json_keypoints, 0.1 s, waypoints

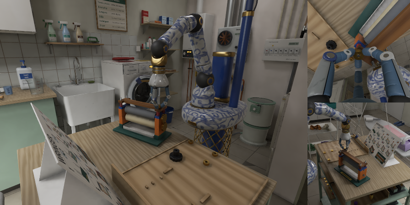R 479 2 197, 1 0 -100, -92 -39 -1, 19, tips 0 -18 147, 16 8 146, -15 7 146. Base. Camera 1005 517 444, -66 -69 -30, -72 69 1
{"arm": {"points": [478.2, 1.5, 316.9, 496.9, 9.4, 197.1, 461.2, -5.5, 196.8], "thumb": [0.0, -17.5, 146.5], "index": [15.7, 8.3, 145.7], "middle": [-15.1, 7.2, 145.9]}, "base": [0.0, 0.0, 0.000]}

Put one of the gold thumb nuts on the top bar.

{"arm": {"points": [478.2, 1.5, 318.9, 490.5, 7.9, 199.0, 467.6, -4.0, 198.8], "thumb": [0.0, -18.5, 146.5], "index": [16.7, 8.3, 145.7], "middle": [-16.1, 7.2, 145.9]}, "base": [-0.1, -0.4, 0.000]}
